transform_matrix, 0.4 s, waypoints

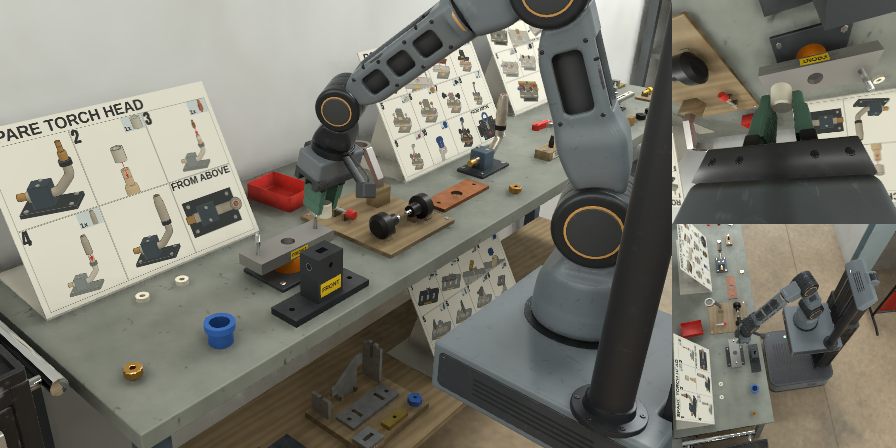R 475 122 127, 28 -2 -96, 4 100 -1, 22. Base. Camera -273 878 616, 61 -65 -45, -73 -69 1
matrix: -0.960 0.043 0.277 0.475 0.039 0.999 -0.019 0.122 -0.278 -0.007 -0.961 0.127; gripper: 0.022
base: 0.000 0.000 0.000

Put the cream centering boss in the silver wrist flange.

matrix: -0.959 -0.043 0.281 0.520 -0.042 0.999 0.010 0.163 -0.281 -0.002 -0.960 0.109; gripper: 0.000
